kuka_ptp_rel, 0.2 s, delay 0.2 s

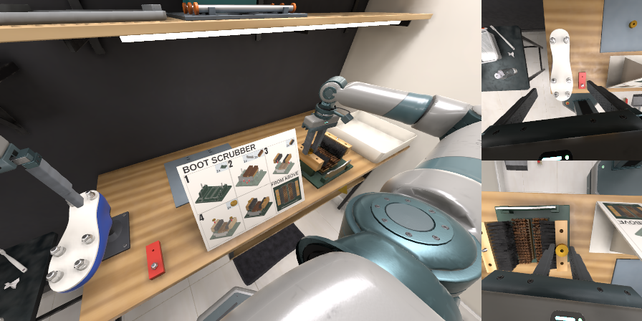R joints 74 96 -73 112 92 -91 -150, 397 -605 127, 0 0 -100, 22 97 0, 36. L joints 109 45 -83 122 -67 100 -100, 469 200 289, 0 0 -100, 0 -100 0, 128. Torso joints 653. Base. Camera 122 -48 583, 60 -41 -69, -57 -83 0

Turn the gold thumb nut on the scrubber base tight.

R: PTP_REL {A1 0.11, A2 0.02, A3 -0.09, A4 -0.11, A5 0.08, A6 0.19, A7 23.69}
R: GRIP(0.3)
L: PTP_REL {A1 0.08, A2 -0.01, A3 0.04, A4 -0.08, A5 0.09, A6 0.07, A7 -0.03}
SET_torso({t1 -0.9})
